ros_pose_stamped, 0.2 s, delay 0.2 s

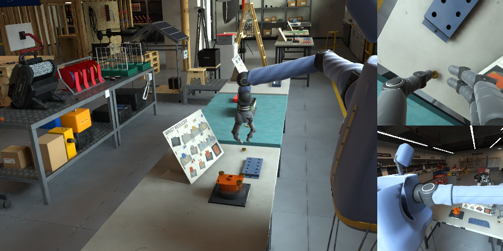R 604 -766 93, 0 1 -100, 81 58 1, 31, tips 0 -27 177, 15 26 178, -15 26 178. Base. Camera 282 1134 871, 31 -89 -33, -95 -31 -5
pose: {position: {x: 0.6043, y: -0.7655, z: 0.0932}, orientation: {x: -0.457, y: -0.890, z: -0.006, w: 0.003}}
gripper: {position: 0.0312}
thumb: {thumb_x: 0.0000, thumb_y: -0.0275, thumb_z: 0.1765}
index: {index_x: 0.0152, index_y: 0.0262, index_z: 0.1782}
middle: {middle_x: -0.0152, middle_y: 0.0262, middle_z: 0.1777}
base: {forward: 0.0000, left: 0.0000, turn_left: 0.000}

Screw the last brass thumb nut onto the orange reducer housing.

pose: {position: {x: 0.6116, y: -0.8031, z: 0.0633}, orientation: {x: -0.457, y: -0.890, z: -0.003, w: -0.001}}
gripper: {position: 0.0310}
thumb: {thumb_x: 0.0000, thumb_y: -0.0273, thumb_z: 0.1765}
index: {index_x: 0.0152, index_y: 0.0260, index_z: 0.1781}
middle: {middle_x: -0.0152, middle_y: 0.0258, middle_z: 0.1777}
